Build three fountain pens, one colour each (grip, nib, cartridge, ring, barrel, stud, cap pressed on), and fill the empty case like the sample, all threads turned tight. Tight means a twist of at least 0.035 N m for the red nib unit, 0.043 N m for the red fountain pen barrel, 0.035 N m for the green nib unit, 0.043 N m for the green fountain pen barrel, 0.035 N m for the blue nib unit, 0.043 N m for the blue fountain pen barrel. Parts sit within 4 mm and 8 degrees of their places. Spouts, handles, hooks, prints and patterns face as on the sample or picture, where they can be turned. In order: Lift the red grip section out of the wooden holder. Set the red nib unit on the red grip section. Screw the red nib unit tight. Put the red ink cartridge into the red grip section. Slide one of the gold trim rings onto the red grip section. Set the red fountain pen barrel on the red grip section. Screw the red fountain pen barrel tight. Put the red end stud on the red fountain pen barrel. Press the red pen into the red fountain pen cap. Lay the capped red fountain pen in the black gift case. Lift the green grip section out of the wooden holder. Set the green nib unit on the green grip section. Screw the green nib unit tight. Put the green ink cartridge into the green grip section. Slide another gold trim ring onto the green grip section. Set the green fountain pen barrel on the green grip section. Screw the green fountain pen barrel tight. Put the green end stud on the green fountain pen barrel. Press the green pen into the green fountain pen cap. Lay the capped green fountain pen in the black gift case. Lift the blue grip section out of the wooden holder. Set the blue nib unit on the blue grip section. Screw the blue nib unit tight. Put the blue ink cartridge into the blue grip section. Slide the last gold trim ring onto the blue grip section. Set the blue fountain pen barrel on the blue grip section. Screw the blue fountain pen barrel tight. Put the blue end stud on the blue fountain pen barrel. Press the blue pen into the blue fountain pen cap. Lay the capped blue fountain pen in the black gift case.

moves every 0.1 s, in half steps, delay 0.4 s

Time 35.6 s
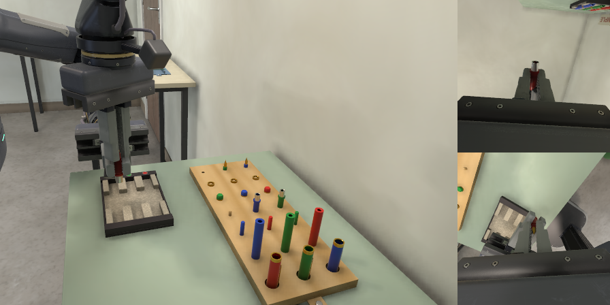C525 R460556357500600500437500422008e416439326 L461559353536501407593500536010e410541478

R498500499500616500500
R498500499500590500500
R498498499500544500500
hold
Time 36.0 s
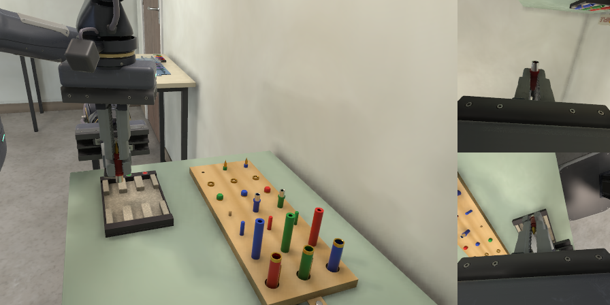C525 R460556357500600500400500500008e412438334 L461559353536500407593500536010e410541478

R498500499
hold
R498500499500500500507
hold
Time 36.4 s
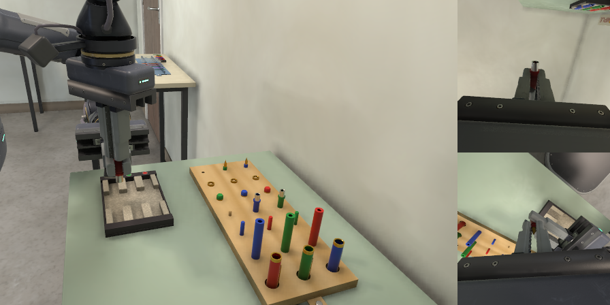C525 R460556357500600500413500550008e410438340 L461559353536501407593500536010e410541478

hold
hold
hold
hold
R498498499500474500500
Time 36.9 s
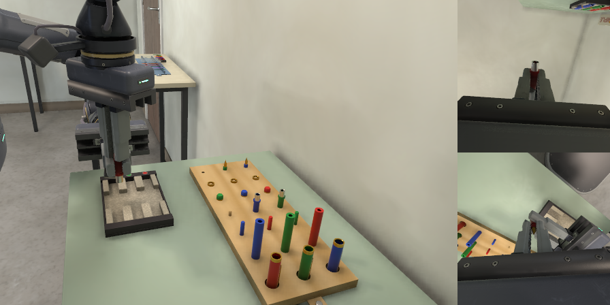C525 R460556357500600500413500550015e410438340 L461559353536500407593500536010e410541478

R498498499500426500500
R498498499500394500500
R498498499500382500500
R497498501500382500500
R497498501500382500500
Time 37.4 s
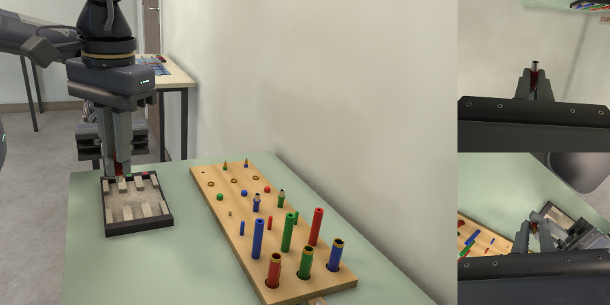C525 R460556357500600500410500543015e410438339 L461559353536500407593500536010e410542478

R498500499500382500500
R498500499500382500500
R498498499500384500500
R498498499500382500500
